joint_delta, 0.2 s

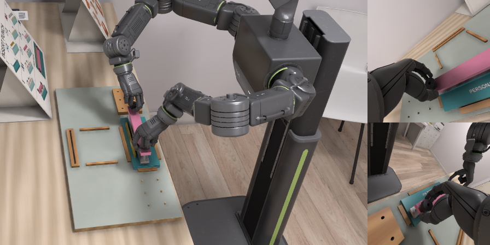R joints 93 42 -107 95 127 -61 -75, 464 -106 100, 0 -2 -100, -40 91 -2, 33, tips 13 16 104, 20 62 105, 5 62 105, -8 34 55, -18 33 50. L joints 107 33 -123 126 50 -73 114, 464 102 101, -1 -1 -100, -98 -18 1, 34, tips 13 -16 105, 20 -62 105, 5 -63 105, -9 -34 56, -18 -33 50. Torso joints 689. Base. Camera 827 1305 1208, -29 -73 -62, -96 26 14

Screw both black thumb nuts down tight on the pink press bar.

R504393486378554299199501t500500500i500499500m500500500r500500499l500500500 L546356463417699399789499t500500500i500500500m500500500l500500500
